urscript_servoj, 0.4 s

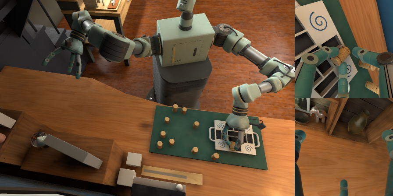R joints 133 18 55 128 50 136 104, 202 -617 267, 69 -53 -49, -61 -79 -2, 142, tips 0 -82 147, 71 41 147, -71 41 147. L joints 87 34 -78 111 -156 95 36, 612 96 53, 68 -17 -72, 70 -14 70, 28, tips 0 26 147, 19 -8 148, -15 -11 148. Torso joints 236. Base. Camera 754 -289 849, -50 3 -87, 16 99 -5
servoj([2.3295, 0.3210, 0.9619, 2.2421, 0.8747, 2.3723, 1.8224]) # right
rq_move(0) # right
set_thumb([0.000, -0.082, 0.147]) # right
set_index([0.071, 0.041, 0.147]) # right
set_middle([-0.071, 0.041, 0.147]) # right
servoj([1.5259, 0.5936, -1.3645, 1.9430, -2.7285, 1.6644, 0.6321]) # left
rq_move(205) # left
set_thumb([0.000, 0.026, 0.147]) # left
set_index([0.019, -0.008, 0.148]) # left
set_middle([-0.015, -0.011, 0.148]) # left
set_torso([0.236])
set_base([0.000, 0.000, 0.0000])

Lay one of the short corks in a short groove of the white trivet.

servoj([2.3279, 0.3207, 0.9626, 2.2425, 0.8754, 2.3726, 1.8227]) # right
servoj([1.4902, 0.6143, -1.3638, 1.9909, -2.8021, 1.6340, 0.6833]) # left
rq_move(233) # left
set_thumb([0.000, 0.027, 0.147]) # left
set_index([0.011, -0.008, 0.146]) # left
set_middle([-0.007, -0.010, 0.144]) # left
set_base([0.000, 0.000, -0.0003])
